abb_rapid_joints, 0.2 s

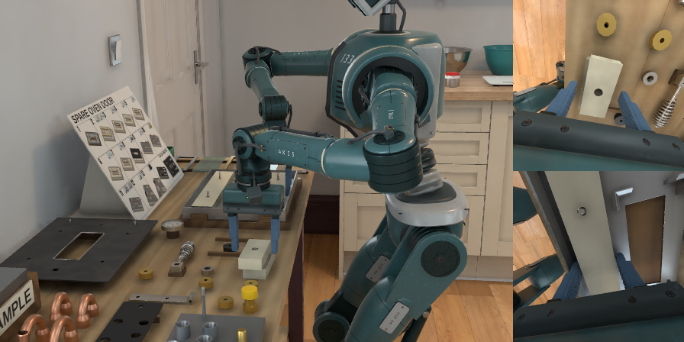R joints 89 22 -106 125 -101 77 19, 292 -42 39, 1 0 -100, 100 -8 1, 55. L joints 9 80 -19 130 76 -88 125, 314 344 51, 0 -1 -100, 99 -13 1, 67. Torso joints 393. Base. Camera 213 1561 558, 7 -96 -28, -100 -7 -2
T_ROB_R: MoveAbsJ [88.9,22.3,-106.0,125.4,-100.9,77.4,18.9], vmax, fine, tool0;
T_ROB_R: g_MoveTo 54.6;
T_ROB_L: MoveAbsJ [8.7,80.1,-19.0,129.7,76.3,-88.0,124.8], vmax, fine, tool0;
T_ROB_L: g_MoveTo 67.4;
Set_torso [392.8];
Set_base [0.0,0.0,0.0];

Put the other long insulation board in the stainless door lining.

T_ROB_R: g_MoveTo 64.5;
T_ROB_L: MoveAbsJ [7.3,79.7,-19.9,129.4,74.2,-86.2,124.8], vmax, fine, tool0;
T_ROB_L: g_MoveTo 35.6;
Set_base [-0.2,-0.1,0.0];
